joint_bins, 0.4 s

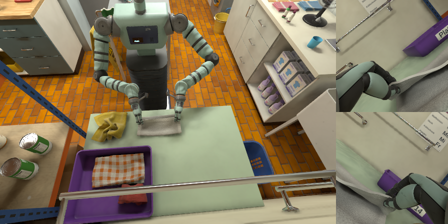R joints 43 23 -42 96 5 -67 86, 608 -39 895, 53 18 -83, 84 0 54, 0, tips 11 32 106, 19 43 106, 2 41 106. L joints 48 53 -56 104 9 -56 103, 604 169 892, 52 -19 -83, -85 1 -53, 0, tips 13 -34 104, 17 -43 105, 3 -42 103. Torso joints 241. Base. Camera 1023 79 1716, -50 5 -86, 8 100 1

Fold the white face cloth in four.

111 128 122 137 93 139 140 0 128 128 128 128 128 128 128 128 128 107 126 131 137 88 130 146 2 128 128 128 128 128 128 128 128 128 128 128 128 128
